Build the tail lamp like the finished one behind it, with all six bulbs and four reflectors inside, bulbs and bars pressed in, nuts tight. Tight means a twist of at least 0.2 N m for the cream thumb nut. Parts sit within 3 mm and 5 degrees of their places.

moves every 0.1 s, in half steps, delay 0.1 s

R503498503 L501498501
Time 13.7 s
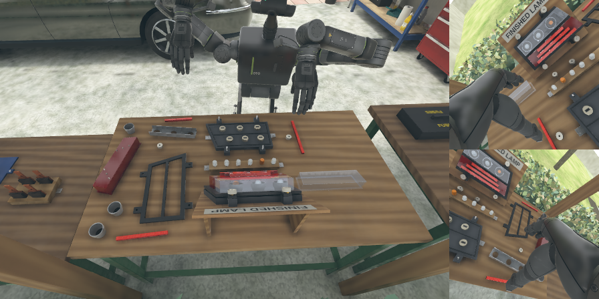C551 R465611450500600500490500401096t515488623i521606624m504606625r487607622l472604602e435588542 L564627412500600500510500599096t515512623i521394624m504394625r487393622l472396602e641603450

R501498501
R497498503499502499500
R488498505499504499500
R477500510497506497500 L503498503
R468504513497508494500e486524521
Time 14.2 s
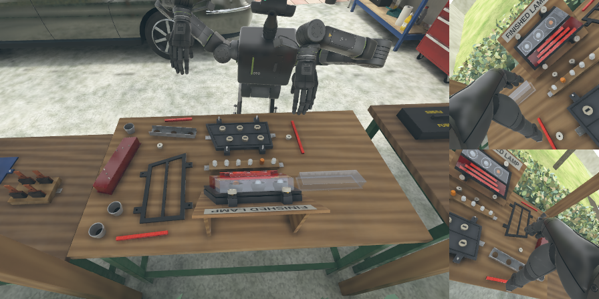C551 R463611451501600500488500401096t515488623i521606624m504606625r487607622l472604602e434590543 L564627411500600500510500599096t515512623i521394624m504394625r487393622l472396602e641603450

R461508517495508491500e483532523
R457510518496510490500e480538526
R451516518495510488500e476548524
R450522516496512487500e474554521
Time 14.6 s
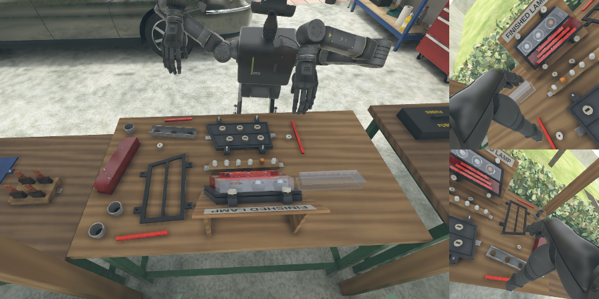C551 R455613453508600497482498402096t515488623i521606624m504606625r487607622l472604602e430598548 L564627412500600500510500599096t515512623i521394624m504394625r487393622l472396602e641603450

R453528513495510486500e472562520
R457534509496508484500e473566511
R464542505498506483500e471572504
R472546499498504483500e472576496
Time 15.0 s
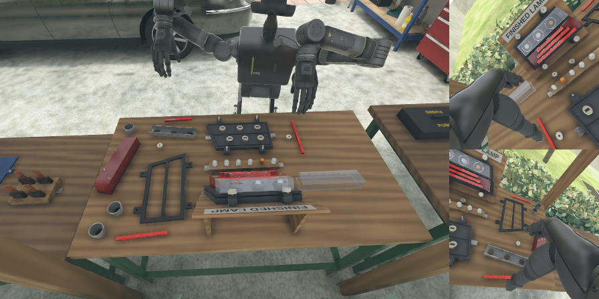C551 R446620455518598493475497403096t515488623i521606624m504606625r487607622l472604602e424611550 L564627412500600500510500599096t515512623i521394624m504394625r487393622l472396602e641603450

R483550491498500483500e474576486
R495552483499496484500e476574473
R508552473499494487500e478572461
R523546466500490492500e480566451
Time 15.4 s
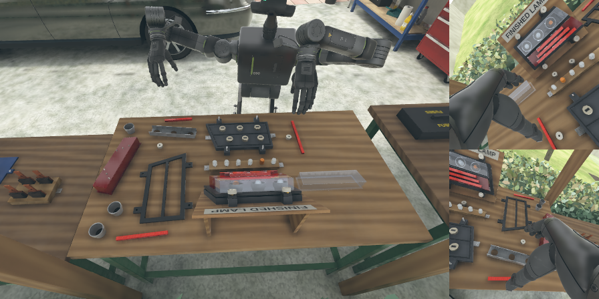C551 R443630453530595492476499403096t515488623i521606624m504606625r487607622l472604602e419626546 L564627412500600500510500599096t515512623i521394624m504394625r487393622l472396602e641603451

R537542461502486493500e482558438
R547534457502484496500e489546432
R556528454501482501500e491536425
R564522455501480504500e498522423 Le499496501
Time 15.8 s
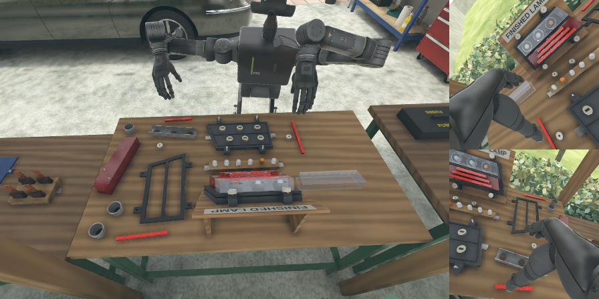C551 R450639445535594495485501401096t515488623i521606624m504606625r487607622l472604602e417636532 L564627412500600500510500599096t515512623i521394624m504394625r487393622l472396602e641603451

R569512457500480508500e499508425
R570506461499482511500e503496427
R568502465499482514500e508490428
R564496469499482517500e510482434
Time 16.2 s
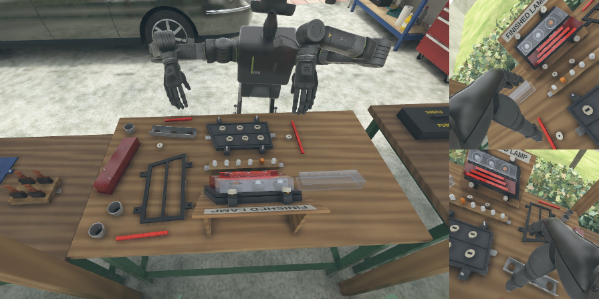C551 R463642436529596500498501400096t515488623i521606624m504606625r487607622l472604602e417636517 L564627412500600500510500599096t515512623i521394624m504394625r487393622l472396602e641604450

R562492473498484521500e513470440
R556492479498486521500e515466446
R550492484496488520500e516468453
R542492486498490518500e516468458
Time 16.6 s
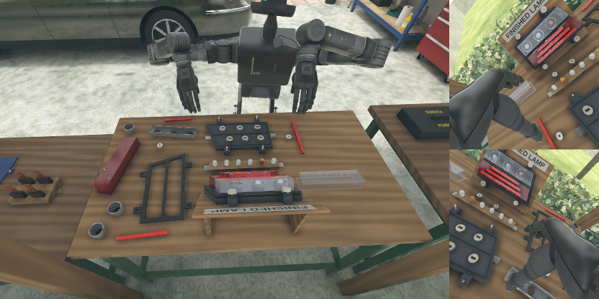C551 R474641430516599502509501400096t515488623i521606624m504606625r487607622l472604602e420630506 L564627412500600500510500599096t515512623i521394624m504394625r487393622l472396602e641603450

R535490487496492517500e514468468
R527490491498494515500e512470475
R523490495498496513500e511474482 Le501498501
R517494498498498510500e508482488
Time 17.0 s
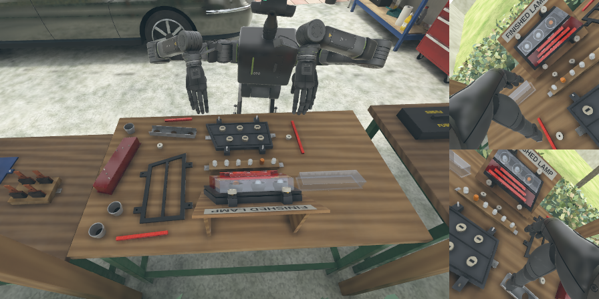C551 R480640428504600501514501401096t515488623i521606624m504606625r487607622l472604602e423624501 L564627412500600500510500599096t515512623i521394624m504394625r487393622l472396602e641603451

R510496499498498507500e505490493
hold
hold
hold
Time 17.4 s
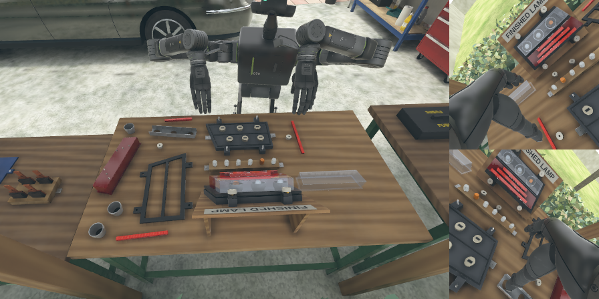C551 R481639427500600500516500401096t515488623i521606624m504606625r487607622l472604602e424623500 L564627412500600500510500599096t515512623i521394624m504394625r487393622l472396602e641603451

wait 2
R504496502
hold
R503494503
R503496503
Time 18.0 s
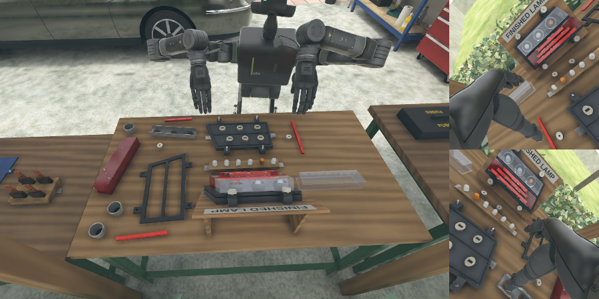C551 R481639427500600500516500401096t515488623i521606624m504606625r487607622l472604602e424623499 L564627412500600500510500599096t515512623i521394624m504394625r487393622l472396602e641603451

hold
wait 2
Ri499500500m500491500r500498500
Ri497500500m500470494r500475500l501490505
Ri495500500m501447474r501445484l504460505
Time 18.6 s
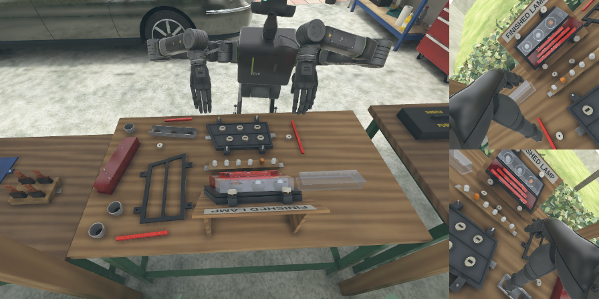C551 R481639427500600500515500401096t515488623i521606624m504601625r487605622l472604602e424623499 L564627412500600500510500599096t515512623i521394624m504394625r487393622l472396602e641603451

Ri495500500m502449453r502440459l507438484
Rm502469457r503461446l506447457
Rm501490474r502486464l503474456
Rl500497472
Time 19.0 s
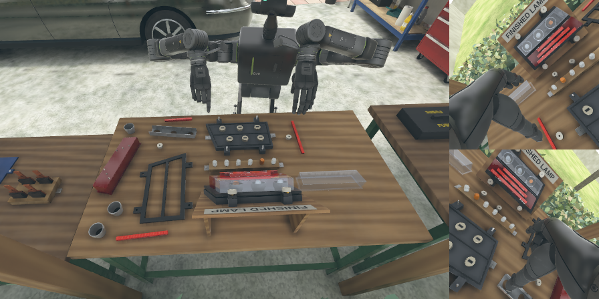C551 R481639427500600500515500401072t515488623i515605624m506545579r490540576l479538578e424623499 L564627412500600500510500599096t515512623i521394624m504394625r487393622l472396602e641603451

Rr500500498l500500492
Rr500500496l500501496
Rt500502501i500494502 L504498502
R517500492t500507502i500487502r500500497 L517502504
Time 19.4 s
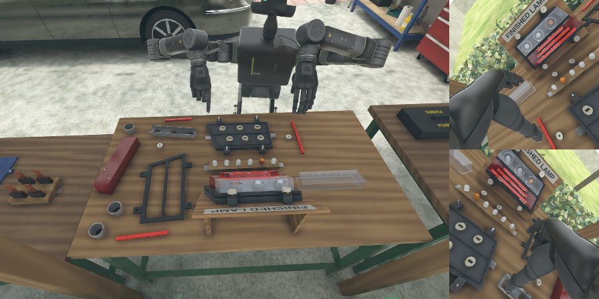C551 R481639427500600500516500401072t515488623i515605624m506544575r490540568l478539561e424623499 L564627412500600500510500599096t515512623i521394624m504394625r487393622l472396602e641603451

R538504482t500512501i500484501 L535506503
R564514466500496500500t500513501i500488500 L559516506
R586524454t500510500i500491500 L576528506
R602538445500494500500i500489500 L590542507
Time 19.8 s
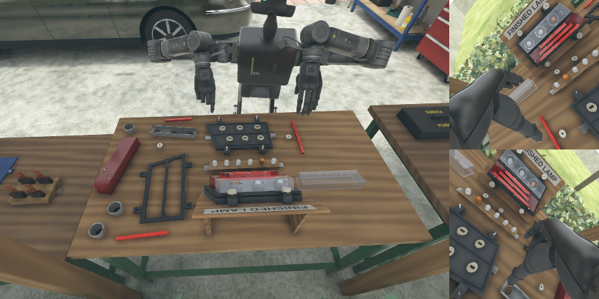C551 R489641422500600500517500401050t515501626i515588625m506544575r490540566l478539560e429621490 L572630412500600500510500599096t515512623i521394624m504394625r487393622l472396602e650607453

R606546441499494501500t500503498i500489500e559494416 L597550509
R608552440497494500500t500508499i500489499e566496418 L601558510
R608552440497494500500t500511500i500489500 L601560510
R606558441499494499500t500512500i500495500 L600564509
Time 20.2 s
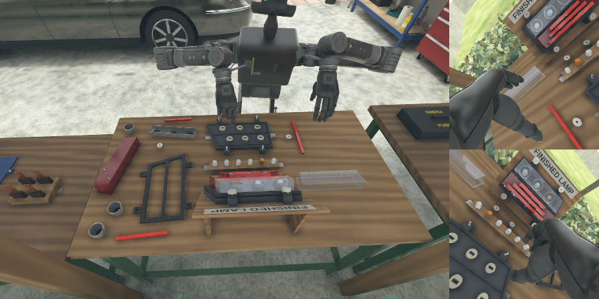C551 R510651410500600500521500402036t515508624i515575625m506544575r490540566l478539560e441620473 L591640413500600500510500599096t515512623i521394624m504394625r487393622l472396602e667618463

R606562441499494499500t500511500i500496500 L597566509
R603562441499494499500t500510500i500497500 L589564508
R603562441499494499500t500501500i500496500e589526438 L580562508
R598562444497494500500t501514497i502481495m500500498r500501498l501500498e593522445 L565554506
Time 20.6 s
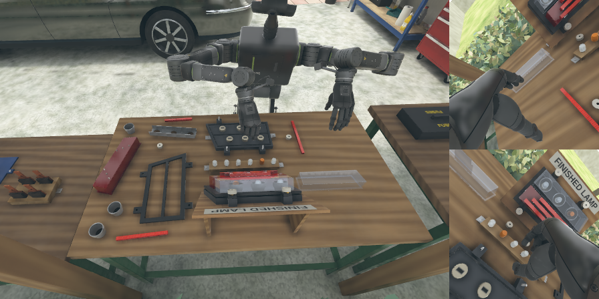C551 R531663398500600501525501403021t515521624i515570625m506543575r490540566l478539560e458625459 L610654414500600500510500599096t515512623i521394624m504394625r487393622l472396602e680628477

R592560446497494500500t500502500i500499500m500500499r500501500l501500500 L549544507500502500500
R574552457t501510498i501492498r500500499l500500499 L527524506
R554546467499496499500t499498501i498509502m500500501r500500501l500500501
R529526482i499506501
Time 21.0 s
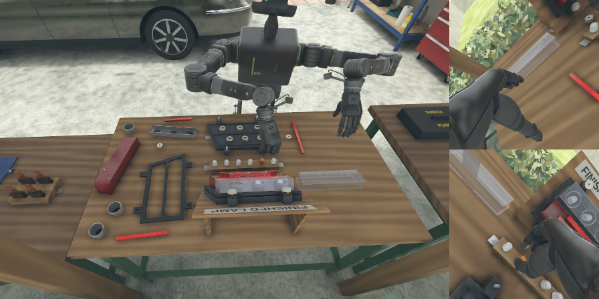C551 R549675388500600500528500404009t516528623i516561624m506544574r490540565l479539559e474631451 L619662415500600500511500599096t515512623i521394624m504394625r487393622l472396602e684632484

R509510492 L496496501
hold
hold
hold
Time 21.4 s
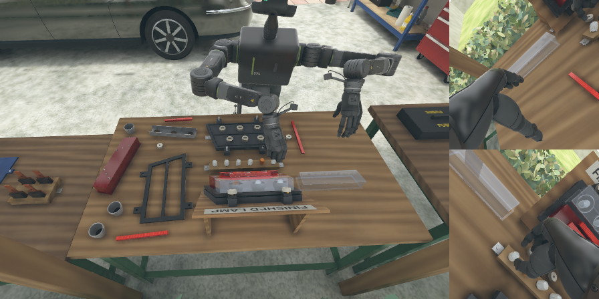C551 R552678386500600500529500404015t515526624i515568625m506544574r490541566l479539560e476632450 L619662415500600500511500599096t515512623i521394624m504394625r487393622l472396602e684632484

hold
hold
R494498503 L497496503
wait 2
R499496501 L497496503
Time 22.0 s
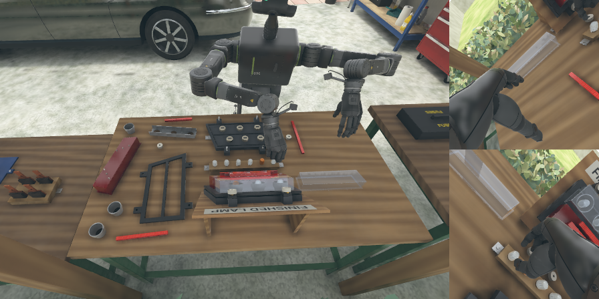C551 R551678386500600500529500404015t515526624i515568625m506544574r490541566l479539560e475632451 L618661415500600500511500599096t515512623i521394624m504394625r487393622l472396602e684632484

hold
hold
R498514504
R500528506
R500538506
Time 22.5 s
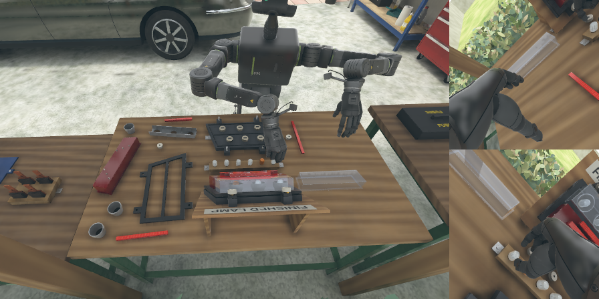C551 R551681386500600500529500404015t515526624i515568625m506544574r490541566l479539560e475633450 L618661415500600500511500599096t515512623i521394624m504394625r487393622l472396602e684632484

R500530503
R498518504
hold
hold
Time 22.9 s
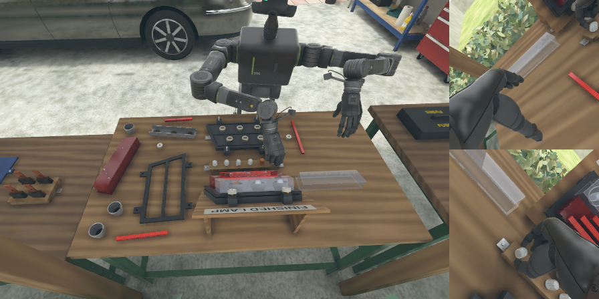C551 R551685386500600500529500404015t515526624i515568625m506544574r490541566l479539560e475636450 L618661415500600500511500599096t515512623i521394624m504394625r487393622l472396602e684632484

R499498501
hold
Rt500505500i500495500
Rt500510500i500490500
Rt500504499i500496499l500500499
Rt501500500i500499500l500499500
